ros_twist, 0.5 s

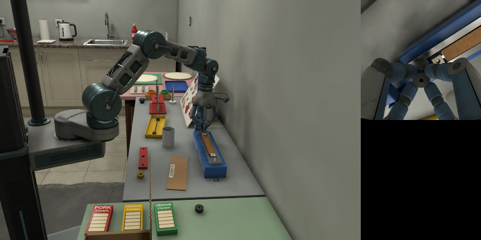R 602 -99 102, 0 0 -100, -98 18 0, 23, tips 0 -21 157, 22 0 157, 0 21 157, -20 0 157. Base. Camera -41 -1092 608, 43 82 -39, 89 -45 3

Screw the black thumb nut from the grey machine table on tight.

twist: {linear: {x: 0.000, y: 0.001, z: -0.022}, angular: {x: 0.00, y: 0.00, z: 0.00}}
gripper: {position: 0.008}
thumb: {thumb_x: 0.000, thumb_y: 0.000, thumb_z: 0.000}
index: {index_x: 0.000, index_y: 0.000, index_z: 0.000}
middle: {middle_x: 0.000, middle_y: 0.000, middle_z: 0.000}
ring: {ring_x: 0.000, ring_y: 0.000, ring_z: 0.000}
cmd_vel: {linear: {x: 0.000, y: 0.000}, angular: {z: 0.000}}
